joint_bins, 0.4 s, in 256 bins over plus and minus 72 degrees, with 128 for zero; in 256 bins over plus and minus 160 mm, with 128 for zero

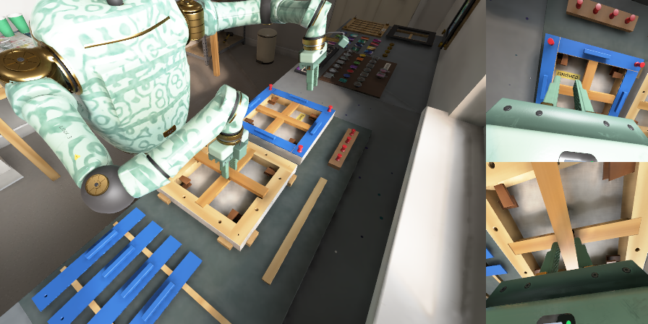R joints 80 16 -70 100 125 -141 -47, 469 -47 71, 1 -7 -100, 1 100 -7, 29. L joints 96 67 -74 105 120 -112 73, 523 368 163, 22 0 -98, -1 -100 0, 26. Torso joints 255. Base. Camera 720 -350 562, -36 54 -76, 82 57 1

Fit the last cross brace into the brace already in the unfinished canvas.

130 129 123 128 125 134 125 0 128 128 128 128 128 128 128 60 128 128 128 128
